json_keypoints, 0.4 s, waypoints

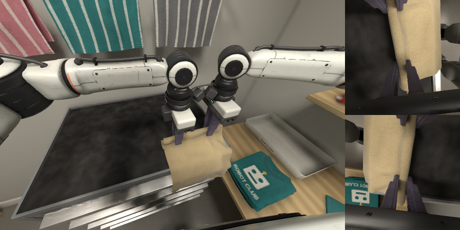R 405 -188 1012, 1 -1 -100, 99 15 1, 17. L 384 -61 1011, 0 0 -100, -99 -15 0, 17. Base. Head -8 45. Camera 150 -11 1374, 70 -10 -71, -14 -99 0
{"right": {"points": [403.7, -187.1, 1132.1, 386.2, -190.4, 1012.0, 423.2, -184.9, 1012.3]}, "left": {"points": [384.6, -61.1, 1130.7, 366.0, -64.1, 1010.8, 402.5, -58.6, 1010.6]}, "base": [0.0, 0.0, 0.000], "head": [-0.139, 0.787]}

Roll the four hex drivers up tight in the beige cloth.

{"right": {"points": [409.8, -185.4, 1185.1, 399.2, -187.6, 1064.5, 431.1, -182.7, 1065.9]}, "left": {"points": [393.5, -60.6, 1183.7, 381.0, -62.3, 1063.3, 412.9, -57.5, 1064.3]}, "base": [-0.1, 0.0, 0.000], "head": [-0.139, 0.784]}
